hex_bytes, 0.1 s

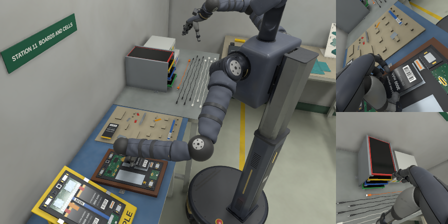R 156 529 1401, 0 100 0, -67 0 74, 96, tips 15 -12 123, 21 106 124, 4 106 125, -13 107 122, -28 104 102. L -108 919 808, 0 100 0, -23 0 -97, 32, tips 16 -15 110, 16 -79 110, 6 -45 63, -10 -42 57, -22 -42 52. Base. Camera 957, 3 61 79, 100 -5 0

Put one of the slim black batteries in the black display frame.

800800800800800800000800800800800800800800800800800800800800800800800800800800800800D46800800800800800800800800800800800800800800800800800800
